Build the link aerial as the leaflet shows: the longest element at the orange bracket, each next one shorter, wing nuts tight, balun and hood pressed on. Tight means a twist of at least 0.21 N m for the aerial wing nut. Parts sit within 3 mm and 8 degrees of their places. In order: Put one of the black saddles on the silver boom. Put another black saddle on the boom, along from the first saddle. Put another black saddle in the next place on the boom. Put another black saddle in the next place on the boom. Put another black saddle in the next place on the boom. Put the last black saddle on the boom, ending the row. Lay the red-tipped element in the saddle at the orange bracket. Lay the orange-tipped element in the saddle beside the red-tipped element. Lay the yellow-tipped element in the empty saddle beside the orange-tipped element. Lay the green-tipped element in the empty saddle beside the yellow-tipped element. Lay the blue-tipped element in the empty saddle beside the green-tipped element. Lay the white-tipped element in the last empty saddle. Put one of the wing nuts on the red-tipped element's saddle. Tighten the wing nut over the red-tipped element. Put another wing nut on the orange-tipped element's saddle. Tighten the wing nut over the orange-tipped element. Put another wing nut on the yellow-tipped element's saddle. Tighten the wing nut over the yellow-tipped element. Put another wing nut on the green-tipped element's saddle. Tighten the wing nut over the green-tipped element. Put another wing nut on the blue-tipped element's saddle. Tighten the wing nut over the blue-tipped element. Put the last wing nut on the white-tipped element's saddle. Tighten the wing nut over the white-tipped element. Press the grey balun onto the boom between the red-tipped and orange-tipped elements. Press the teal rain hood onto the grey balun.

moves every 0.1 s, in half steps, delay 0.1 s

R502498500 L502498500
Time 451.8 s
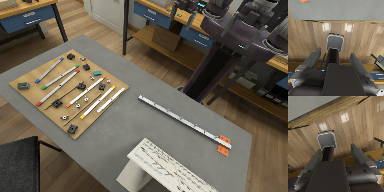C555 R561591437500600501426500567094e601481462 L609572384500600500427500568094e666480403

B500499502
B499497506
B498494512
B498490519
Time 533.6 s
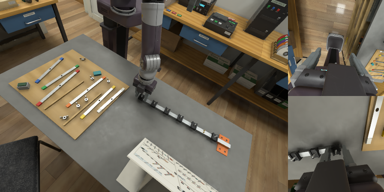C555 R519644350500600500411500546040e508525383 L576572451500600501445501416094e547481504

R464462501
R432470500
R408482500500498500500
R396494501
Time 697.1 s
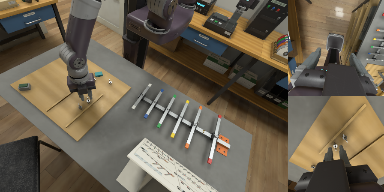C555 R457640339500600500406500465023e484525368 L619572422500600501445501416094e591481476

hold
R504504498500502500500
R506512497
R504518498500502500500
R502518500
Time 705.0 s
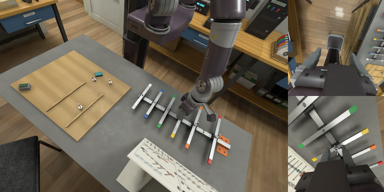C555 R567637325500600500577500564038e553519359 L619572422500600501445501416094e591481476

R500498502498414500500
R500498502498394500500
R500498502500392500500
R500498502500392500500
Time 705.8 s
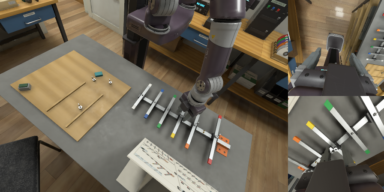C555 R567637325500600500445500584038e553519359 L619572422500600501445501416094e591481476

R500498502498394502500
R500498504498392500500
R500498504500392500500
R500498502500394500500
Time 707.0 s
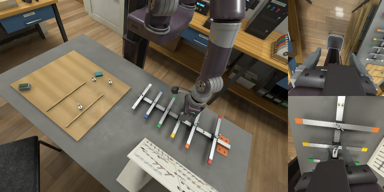C555 R567637325501600500490500401038e553520359 L619572422500600501445501416094e591481476

R500498502498394502500
R500498502500394500500
R498498502500394500500
R498498502498394500500
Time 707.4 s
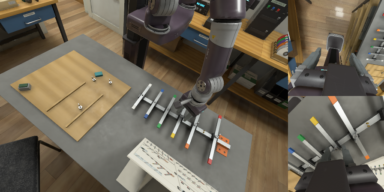C555 R567637325500600500565500424038e553520359 L619572422500600501445501416094e591481476

R500498502498394500500
R500498504498392500500
R500498504498400500500
R500496502500438500500
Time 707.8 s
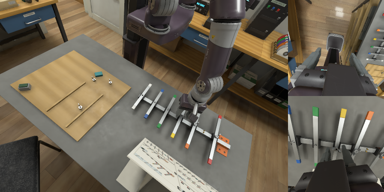C555 R567637325500600500600500495038e553520359 L619572422500600501445501416094e591481476

R500496502500478500500
hold
R500498502500502500462
hold
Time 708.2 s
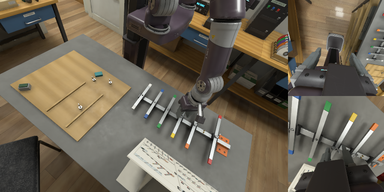C555 R567637325500600500599500514038e553520359 L619572422500600501445501416094e591481476

hold
hold
hold
hold
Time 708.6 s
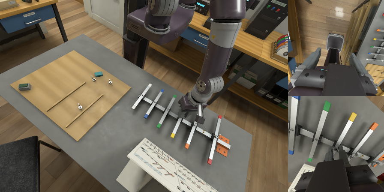C555 R567637325500600500599500513006e553520359 L619572422500600501445501416094e591481476

hold
hold
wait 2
R498498504500544500500
R498498504500590500500
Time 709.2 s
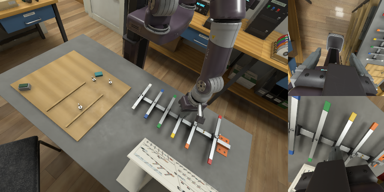C555 R567637325500600500599500513002e553520359 L619572422500600501445501416094e591481476

R498498504500606500500
R500498504500608500500
R500498504502608500500
R500498504502608500500
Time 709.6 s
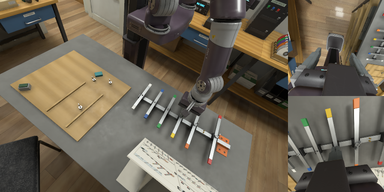C555 R567637325500600500582500443002e553520359 L619572422500600501445501416094e591481476

R500498504500610498500
R500498502500610498500
R500498502502608498500
R500498502502606498500
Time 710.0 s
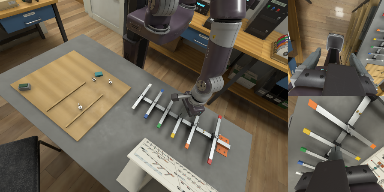C555 R567637325500600499513499401002e553520359 L619572422500600501445501416094e591481476

R500498502500608498500
R500498502500608498500
R500498502500608498500
R500498502500608498500
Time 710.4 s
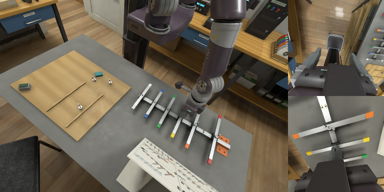C555 R567637325499600500437500422002e553520359 L619572422500600501445501416094e591481476

R500498502500608498500
R500498502500608498500
R500498502500608500500
R500498502500608500500
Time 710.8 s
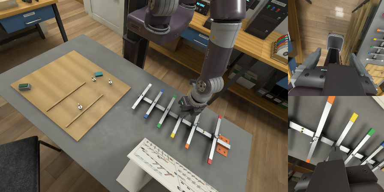C555 R567637325500600500400500493002e553520359 L619572422500600501445501416094e591481476

R500498502500608500500
R500498502500608498500
R500498502500608498500
R500498502500608500500
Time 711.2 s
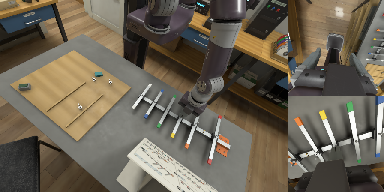C555 R567637325500600500427500569002e553520359 L619572422500600501445501416094e591481476

R500498504500608500500
R500498502500608498500
R500498502500608498500
R500498502500608498500
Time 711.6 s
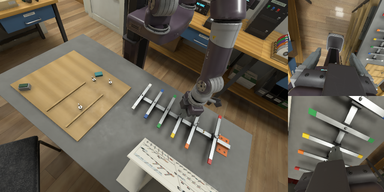C555 R567637325500600500490500600002e554520358 L619572422500600501445501416094e591481476

R500498502500606498500
R500498502500600498536
R500498502500562500500
R500498504498520500500
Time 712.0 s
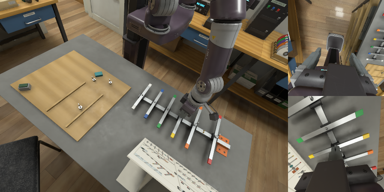C555 R567637325500600501572500569004e553520358 L619572422500600501445501416094e591481476

R500498504
R500498502500492500500
R500498502500454500500
R500498502498414500500
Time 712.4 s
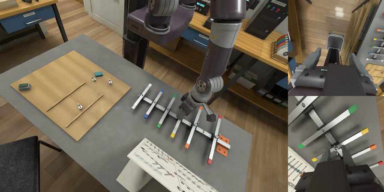C555 R567637325500600500577500564038e554520358 L619572422500600501445501416094e591481476

R498498502498396500500
R500496502500394500500
R500496502500394500500
R500498502498392500500
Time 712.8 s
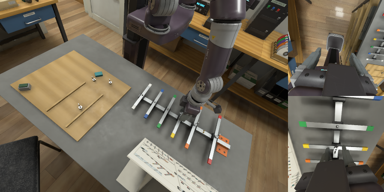C555 R567637325500600500515500599038e553520358 L619572422500600501445501416094e591481476

R500498502498392500500
R500498504500392500500
R498498504500392502500
R498498502498394502500
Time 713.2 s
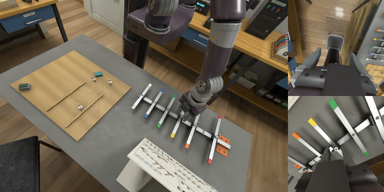C555 R567637325500600500438500579038e553520358 L619572422500600501445501416094e591481476

R500498502498392500500
R500498502500394500500
R500498502500394500500
R500498502500392500500
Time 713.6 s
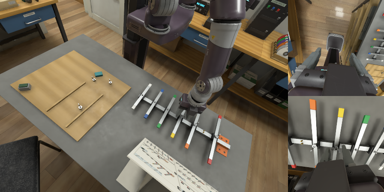C555 R567638325500600500402500519038e553520359 L619572422500600501445501416094e591481476

R500498504498394502500
R500496504498394502500
R500496504500392500500
R500498502500392500500
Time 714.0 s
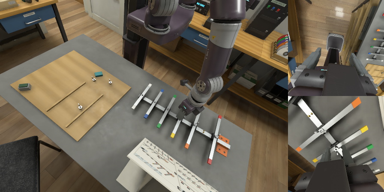C555 R567638325500600500425500433038e553520359 L619572422500600501445501416094e591481476

R498498502498392500500
R498498502498394500500
R500498502498394502500
R500498504498392502500
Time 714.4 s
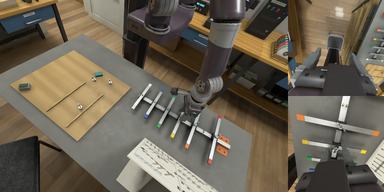C555 R567637325501600500498500400038e553520359 L619572422500600501445501416094e591481476

R500498504500392500500
R500498502500392500500
R500498502498392500500
R500498502498394500500
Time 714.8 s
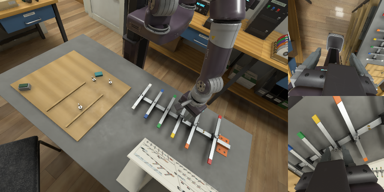C555 R567638325500600500572500430038e553520358 L619572422500600501445501416094e591481476

R498496504498392500500
R498496504498400500500
R500498502500438500500
R500498502500478500500
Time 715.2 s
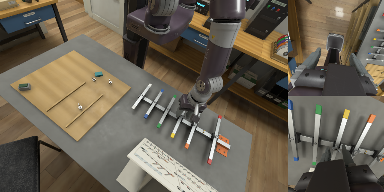C555 R567637325500600500600500502038e553520359 L619572422500600501445501416094e591481476

R500498502
R500498502500502500462
hold
hold
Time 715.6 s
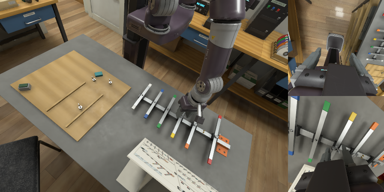C555 R567638325500600500599500512027e553520359 L619572422500600501445501416094e591481476

hold
hold
hold
R500498504500544500500
R500498504500590500500
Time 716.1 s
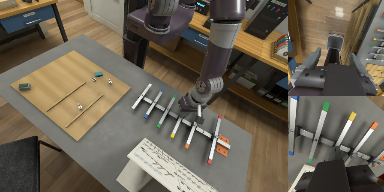C555 R567638325500600501599500511002e553520359 L619572422500600501445501416094e591481476

R500498504500606500500
R500498504500608500500
R500498504500608500500
R500498504500606500500
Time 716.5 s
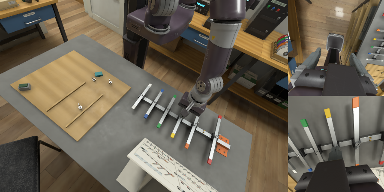C555 R567638325500600500581500441002e553520359 L619572422500600501445501416094e591481476

R500498504502608498500
R500498502502608498500
R500498502500608498500
R500498502500608498500
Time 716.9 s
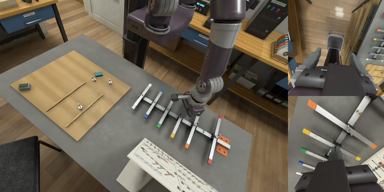C555 R567638325500600500512500401002e553520359 L619572422500600501445501416094e591481476

R500498502500608498500
R500498502500608498500
R500498502500606498500
R500498502500608498500
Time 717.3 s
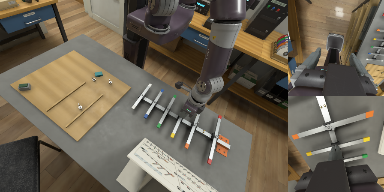C555 R567638325499600500436500423002e554520359 L619572422500600501445501416094e591481476

R500498502500608498500
R500498502500608498500
R500498502500608498500
R500498502500608500500
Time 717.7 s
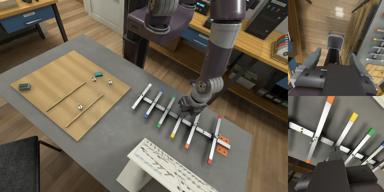C555 R567638325500600500400500494002e553520358 L619572422500600501445501416094e591481476

R500498502500608500500
R500498502500608498500
R500498502500606498500
R500498502500608498500
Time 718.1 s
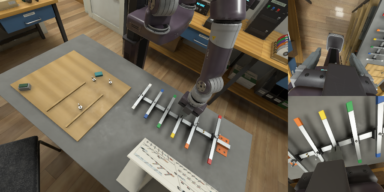C555 R567638325500600500428500569002e554520358 L619572422500600501445501416094e591481476

R500498502500606498500
R500498502500606498500
R500498502500608498500
R500498502500608498500
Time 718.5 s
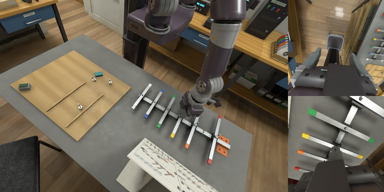C555 R567638325500600500501500600002e554520358 L619572422500600501445501416094e591481476

R500498502500608498500
R500498502500600498536
R500498502500564498500
hold
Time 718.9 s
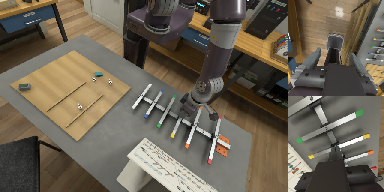C555 R567638325500600501572500569008e554520358 L619572422500600501445501416094e591481476

R500498504498502500500
R500498504498492500500
R500496502500454500500
R498496502500414500500
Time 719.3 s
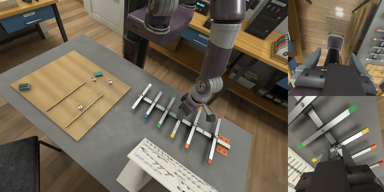C555 R567638325500600500577500564038e553520358 L619572422500600501445501416094e591481476

R498498502498396500500
R500498504498392500500
R500498502498392502500
R500498502498392502500
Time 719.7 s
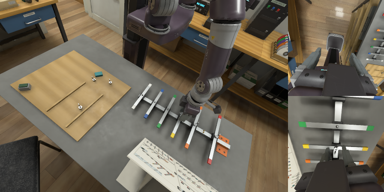C555 R567638325500600500516500599038e553520358 L619572422500600501445501416094e591481476

R500498502500392500500
R500498502500394500500
R500498502500394500500
R500496504500392500500
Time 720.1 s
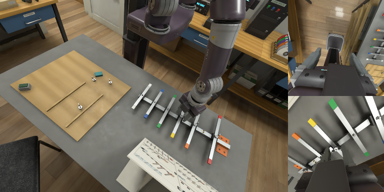C555 R567638325500600500439500579038e553520358 L619572422500600501445501416094e591481476

R500496504498394500500
R500498502498392500500
R500498502500392502500
R498498502500394502500
